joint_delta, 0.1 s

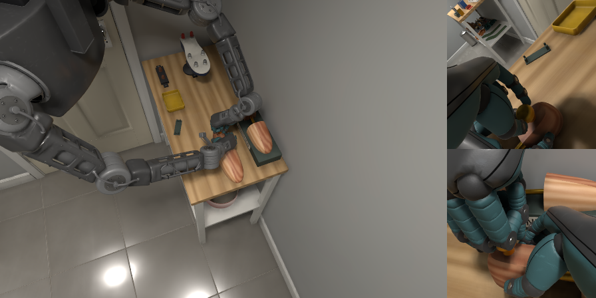R joints 23 -1 -47 52 71 -35 -16, 451 152 32, -36 56 -75, 84 55 1, 46, tips 16 12 124, 21 72 125, 4 74 125, -12 74 121. L joints 75 21 -122 64 -55 74 44, 441 157 85, 0 1 -100, 97 24 0, 7, tips 7 -31 124, 25 -62 125, 6 -44 69, -10 -42 61. Torso joints 631. Base. Camera 558 -513 1108, -7 49 -87, 98 21 4

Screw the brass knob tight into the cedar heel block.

R501500500499499499501485t501524496i500489498m499492498r499497500 L500499500499500500500493t501485498i499515496m500500500r500500500 B500500500
